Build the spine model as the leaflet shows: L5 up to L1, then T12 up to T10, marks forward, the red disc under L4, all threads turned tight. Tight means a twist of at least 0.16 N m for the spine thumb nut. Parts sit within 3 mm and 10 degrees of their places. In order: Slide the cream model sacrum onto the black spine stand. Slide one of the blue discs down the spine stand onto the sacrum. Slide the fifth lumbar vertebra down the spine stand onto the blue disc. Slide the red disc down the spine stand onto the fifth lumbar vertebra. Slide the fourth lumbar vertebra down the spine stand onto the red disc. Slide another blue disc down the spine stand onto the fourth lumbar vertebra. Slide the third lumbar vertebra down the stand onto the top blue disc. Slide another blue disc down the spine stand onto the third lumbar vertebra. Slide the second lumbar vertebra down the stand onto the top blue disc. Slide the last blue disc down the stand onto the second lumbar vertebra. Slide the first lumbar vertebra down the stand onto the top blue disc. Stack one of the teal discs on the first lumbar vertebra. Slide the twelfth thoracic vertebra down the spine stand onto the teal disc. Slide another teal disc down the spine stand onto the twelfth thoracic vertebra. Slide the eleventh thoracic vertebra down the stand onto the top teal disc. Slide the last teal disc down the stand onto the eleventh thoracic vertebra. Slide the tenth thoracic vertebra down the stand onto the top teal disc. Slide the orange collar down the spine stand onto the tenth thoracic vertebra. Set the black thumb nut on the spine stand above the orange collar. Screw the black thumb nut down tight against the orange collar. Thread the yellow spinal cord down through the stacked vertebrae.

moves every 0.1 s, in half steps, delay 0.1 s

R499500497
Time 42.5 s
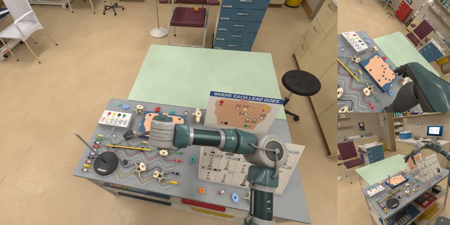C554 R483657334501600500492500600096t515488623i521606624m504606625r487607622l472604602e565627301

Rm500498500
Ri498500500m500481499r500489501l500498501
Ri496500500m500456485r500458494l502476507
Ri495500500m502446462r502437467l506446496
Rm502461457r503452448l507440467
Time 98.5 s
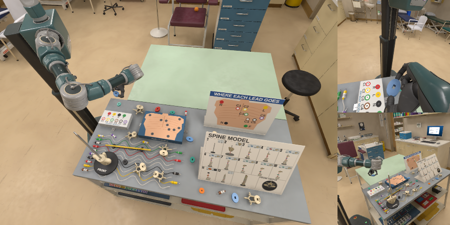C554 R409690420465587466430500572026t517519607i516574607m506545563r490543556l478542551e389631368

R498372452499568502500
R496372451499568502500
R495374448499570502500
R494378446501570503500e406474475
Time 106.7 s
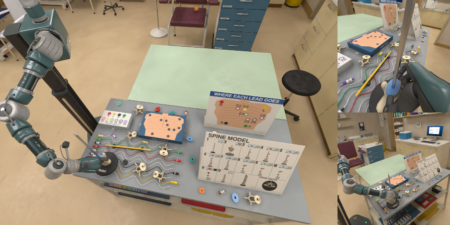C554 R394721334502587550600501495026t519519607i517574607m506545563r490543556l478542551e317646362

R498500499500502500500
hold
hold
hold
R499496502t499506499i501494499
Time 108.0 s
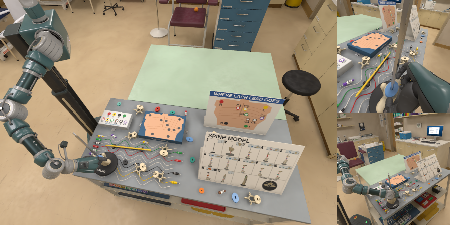C554 R394717333503587550600501494033t518514610i516580610m506545564r490543556l478542552e316644361

R499458459m500499507r500498506l500499504
R499464450m500500506r500499504l500500503
R499472450r500500504l500500503
R498482462r500500502
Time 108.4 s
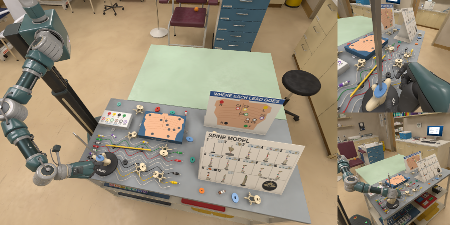C554 R393709323503587550600501494035t516512612i515581612m506543573r490541562l478540556e320640359

R498486478m500500501r500500502l500500502
R499492491r500500502l501500501
hold
Rr500499501l501499501
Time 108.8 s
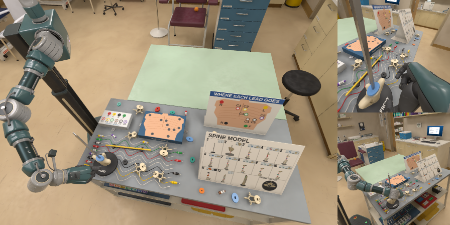C554 R393707318503587550600500494035t516512612i515581612m506543574r490541565l478540559e325639358

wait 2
Rt500498503i499503505
Rt501492509i499511511
Rt500484511i499518511
Rt500481507i501515506
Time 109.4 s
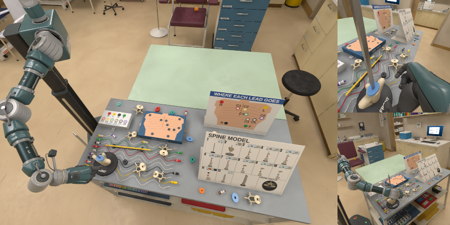C554 R393707318503587550600501494046t516506618i514591621m506543574r490540566l479539560e325640357

Rt499486503
Rt501493500i501505499
Rt499497499
Rt499499500
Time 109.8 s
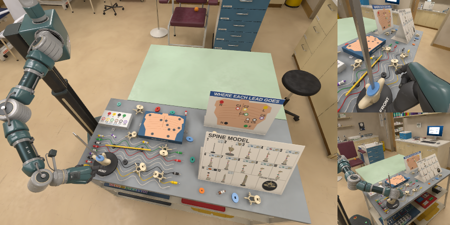C554 R393707318503587550600501494070t516488623i515604624m506543574r490540566l479539560e325640357

Ri500501500
hold
R500496504t500507501i500489502
R506488507499496502500t500513501i500483502
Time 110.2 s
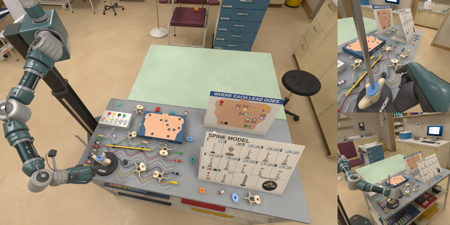C554 R393707318503587550600501494071t515488623i515605624m506543574r490540566l479539560e325640357

R513476510499490504500t500514501i500485501e521494496
R523460513498482506500i500490500e531484493
R531446519497478507500i500495500
R540428525494470510500t500503498i500497500
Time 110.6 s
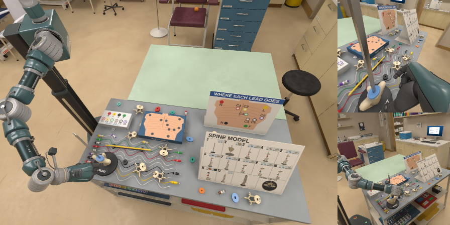C554 R396702319496587549600503502046t515504625i515586625m506543574r490540566l479539560e327637357

R549414528493464512500t500499500i500498500
R554400532492458514500t500505501i500493500m500500499r500500499l500500499
R559394537492454514500t500504500i499500500m500501500r500500501l500501500e582458494
R558398543490452513500i500498500r500501500e586468496
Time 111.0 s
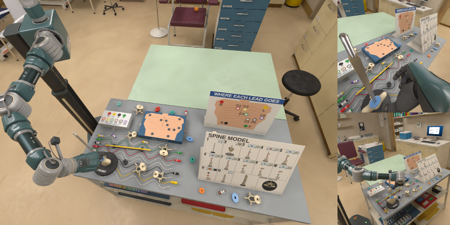C554 R405683324477589540595513527041t515506625i515581626m506543573r490540565l479539559e337627354

R553410550491452511500t500497500i500503500m500500501r500500501l500500501
R544432561491454511500t500501500
R536452572493454508500
R528476587495454507500
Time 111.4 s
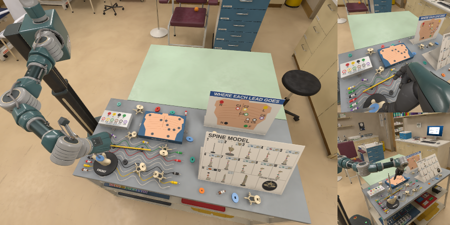C554 R415667333459588523580523556041t515508625i515584626m506544574r490540567l479539560e350621354

R521498597498454506500t500501500
R517520608500456506500
R511536617500458504500
R509544622500458504500
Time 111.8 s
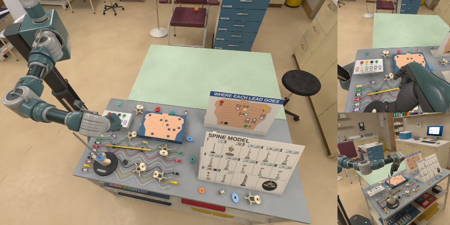C554 R419668352451587506557527578039t515509625i515584626m506543574r490540567l479539560e354620354

R508546624501456503500e533504503
R508544624502452501500e543506505
R508542624503448499500e550504509
R507538621503444497500e559502513
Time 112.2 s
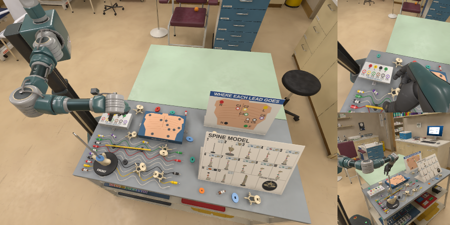C554 R421678380451586488524527593039t515509625i515584626m506543574r490540567l479539560e362620356

R505538621504440495500
R507534617507436492500
R506534614509434493500
R511540608511434494500e588510538
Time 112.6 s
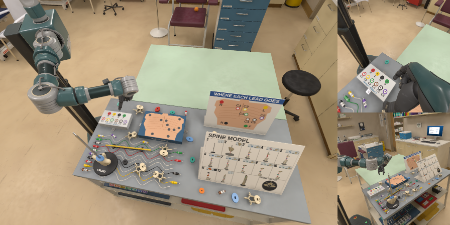C554 R422685400461588473487524596039t515509625i515584626m506543574r490540567l479539560e373621359

R514550598512434498500e595508549
R520560585512438503500
R525572577511440509500
R530586566507444514500
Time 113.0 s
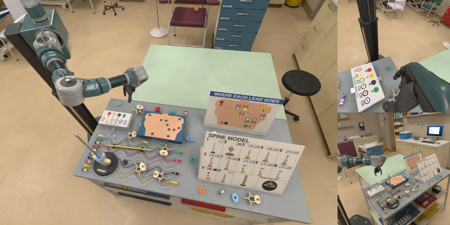C554 R427696419475590466445516582039t515509625i515584626m506543574r490540567l479539560e392623369

R533592557504448517500
R531592545502454516500
R529586535500460515500
R523572529497466512500
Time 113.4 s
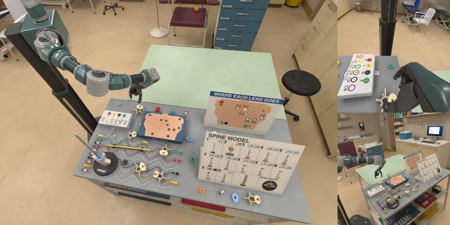C554 R435716429477588459417504555039t515509625i515584626m506543574r490540567l479539560e414636394

R517556522498474510500
R513538516498482506500
R506524511499488504500
R501510507
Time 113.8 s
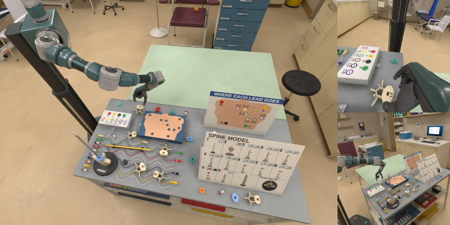C554 R438725433478586455410500543039t515509625i515584626m506543574r490540567l479539560e418642405

hold
hold
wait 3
R496500499
hold
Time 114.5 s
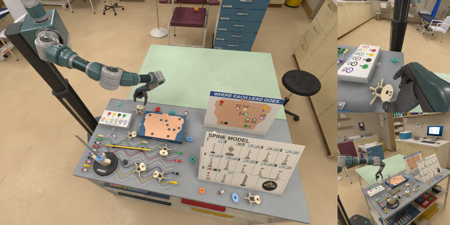C554 R438726433479586454409499541039t515509625i515584626m506543574r490540567l479539560e419643408

hold
R496498500
hold
R497500501
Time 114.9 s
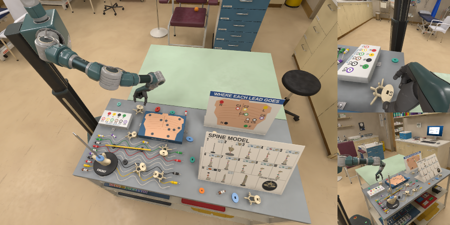C554 R438726433479586454409499541039t515509625i515584626m506543574r490540567l479539560e419643407

R496506499
R493516497
R491528494501498498500
R492536493
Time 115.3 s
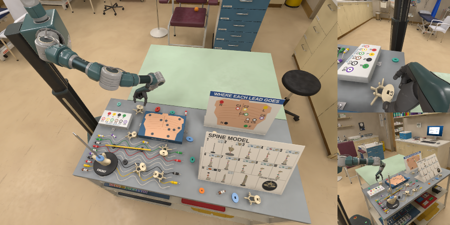C554 R438728432479586454409499542039t515509625i515584626m506543574r490540567l479539560e418644407

R492538493
R493532495
R494522498
R497512501
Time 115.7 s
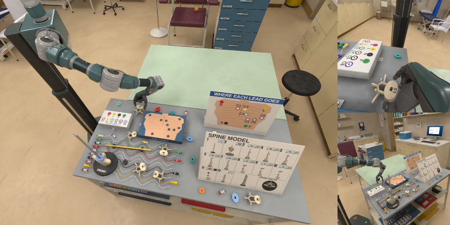C554 R437735430479586454409500541039t515509625i515584626m506543574r490540567l479539560e418648409

hold
hold
hold
Rt500503500i500497500
Rt500504500i500496500
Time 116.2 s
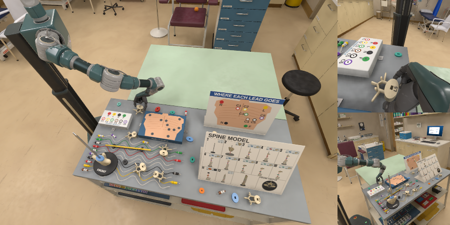C554 R437737430480587454409500541039t515510625i515584626m506543574r490540567l479539560e418649410

Ri500495500
Rt500503500i500495500
Rt500503500i500495500
Rt500504500i500499500
Rt500506499i500494499m500500499r500500499l500500499
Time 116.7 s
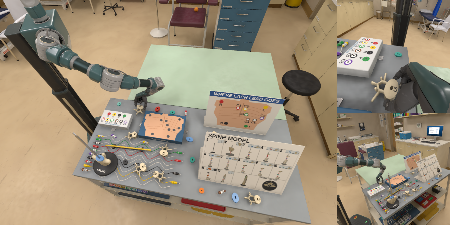C554 R437737430480587454409500541032t515513625i515578626m506543574r490540567l479539560e418649410

Rt501514498i502486498m500500497r500500497l501500497
Rt502521496i503478495
Rm500500497r500500497l501500497
Rt501522496i502477495m500500497r500500497l501500497
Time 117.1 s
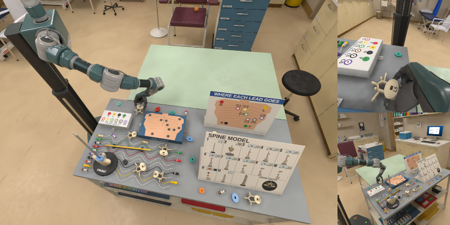C554 R437737430480587454409500541030t515515624i516576625m506544572r490540564l479539557e418649410

R496490500m500500497r500500497
R496480500m500500497r500500497l500500498
R497468501500502500500
R497458501500506500500m500500497r500501497l500500498
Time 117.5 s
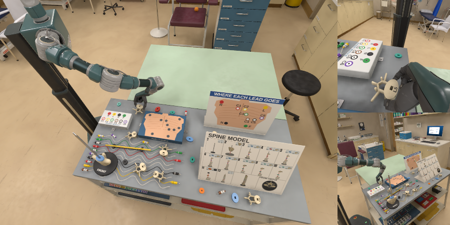C554 R436735430480587454409500541030t515515624i515576625m506544568r490540560l479539554e417648408

R498444499502514501500
R494432498501522503500m500500497l500501498
R493420497503534503500r499501498
R489414496504544506500
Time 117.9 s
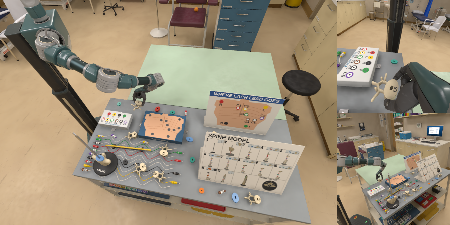C554 R436723430474587458414499551030t515515624i515576625m506544564r491541558l479540552e417642402

R488410493507554505500m500501499r500501499l500501499
R484412491509562506500e455460424
R483412489509570506500m500501499r500502499l500501500e444458419
R480412485509572504500
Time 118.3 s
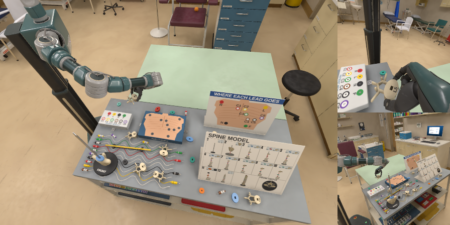C554 R433705429458587476441493580030t515515624i515576625m506545563r490542556l478541551e410634388

R477414476508572501500
R473420461506572500500
R470424445504572500500
R466430430503570497500
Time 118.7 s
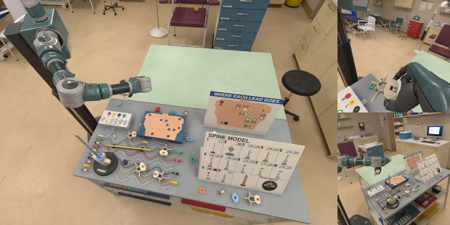C554 R428688424452588504488488599030t515515624i515576625m506545563r490543556l478541551e392626369

R463434416501568496500
R462436403498566499500
R465434395496562500500e363480471
R470432393495558502500e377486485
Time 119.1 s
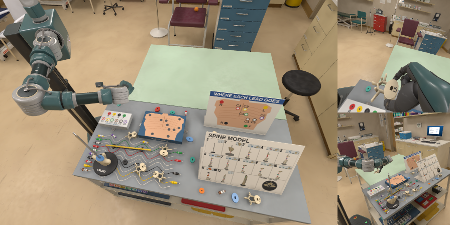C554 R422675407461588525534488593030t515515624i515576625m506545563r490543556l478541551e362619356

R478428394496554505500e401490495
R484424394500550506500e425492500
R494418398501544507500
R496416402501542507500
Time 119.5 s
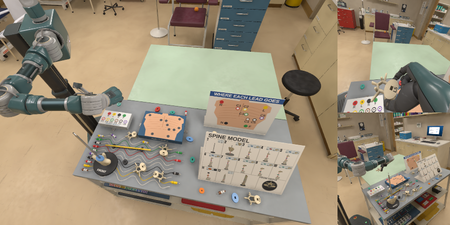C554 R419660386470588537567491574030t515515624i515576625m506545563r490543556l478541551e340616354

R496420402503542508500
R490426401503546508500
R483434398501548507500e474488505
R473446396500552504500e465488507
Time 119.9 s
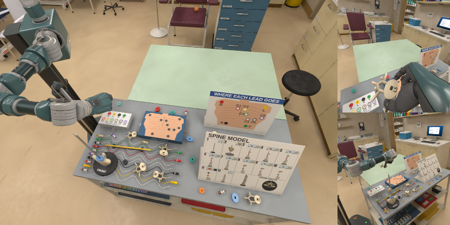C554 R418644365479586547587494549030t515515624i515576625m506545563r490543556l478541551e333613354

R462460392500558504500e452488511
R453472393499560504500e447484513
R450484400499558504500e452484513
R452492412498554506500e458486513
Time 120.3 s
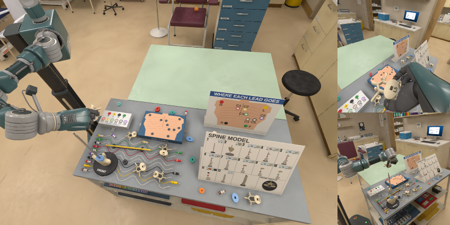C554 R411637342497586552599497510030t515515624i515576625m506545563r490543556l478541551e323610356

R461498426496546505500
R469498442497536503500
R479498461497524501500
R487498478499516502500
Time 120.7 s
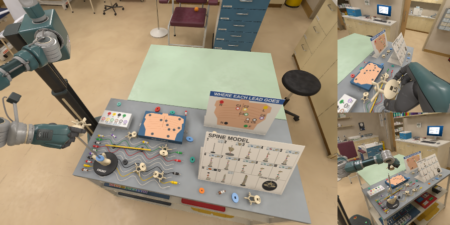C554 R404636327511586549598499480030t515515624i515576625m506545563r490543556l478541551e314607359

R497500492
R500500500
hold
hold
hold
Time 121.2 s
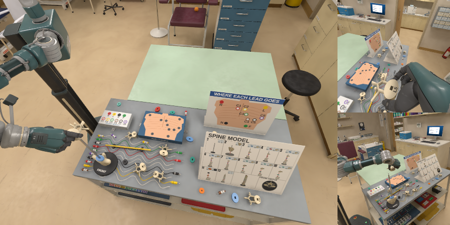C554 R403636325512587549597500476030t515515624i515576625m506545563r490543556l478541551e313606360

hold
R502498505
R504498506
hold
R502500505
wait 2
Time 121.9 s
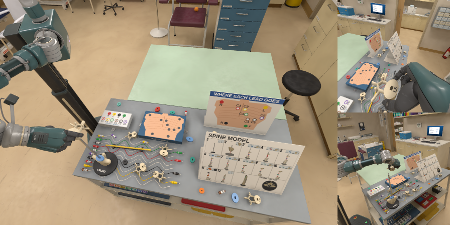C554 R403636325512587549597500476030t515515624i515576625m506545563r490543556l478541551e313606360

R497500507
R491502511500498500500
R482504519500496500500
R472506527500494500500
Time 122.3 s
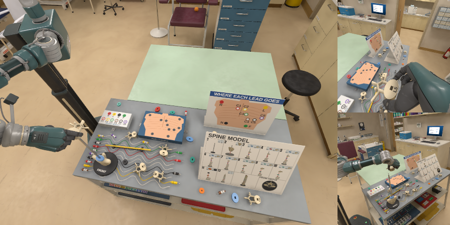C554 R402637326512587549597500476030t515515624i515576625m506545563r490543556l478541551e312606360

R468508530500494500500
R470508527498494499500
R479508520500494500500
R490508513
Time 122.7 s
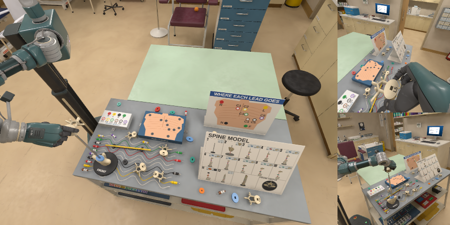C554 R395638331510587549598499480030t515515624i515576625m506545563r490543556l478541551e305607363

hold
hold
hold
R500498504
R500502504
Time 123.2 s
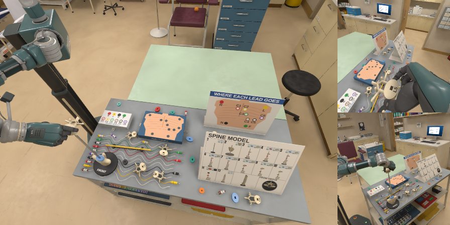C554 R394639332509586550598500482030t515515624i515576625m506545563r490543556l478541551e304608364

R501506503
R501510503
R501512503
R501512503e503514497
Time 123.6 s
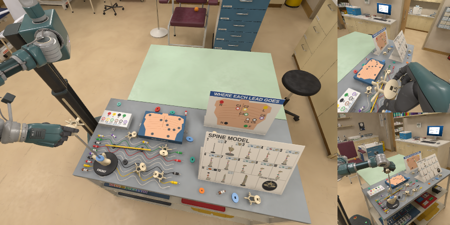C554 R394641332509586550598500482030t515515624i515576625m506545563r490543556l478541551e304608364

R501510503e507516494
R502508505e506508496
Re506504496
hold
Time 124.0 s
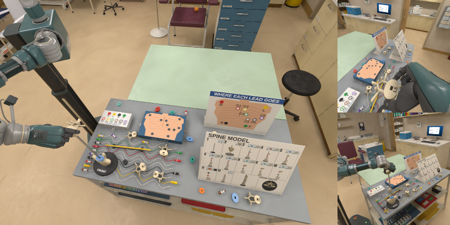C554 R394643332509586550598500482030t515515624i515576625m506545563r490543556l478541551e304610364

R501498503
hold
R501502503
R503508503
R503520503
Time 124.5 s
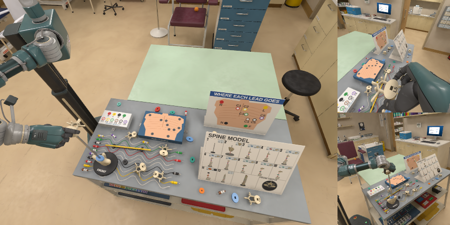C554 R394643332509586550598500482030t515515624i515576625m506545563r490543556l478541551e304610364

R501530503
R501546503
R501564503497500501500
R501584503e504540495
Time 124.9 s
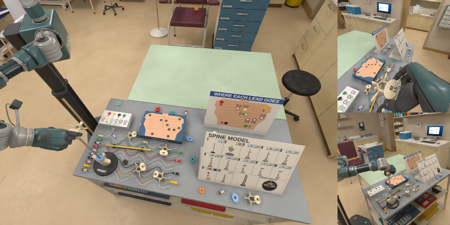C554 R394649332510586550598500482030t515515624i515576625m506545563r490543556l478541551e303613363

R501600503e504550495
R501610503
R501614503
R500616500e517556494
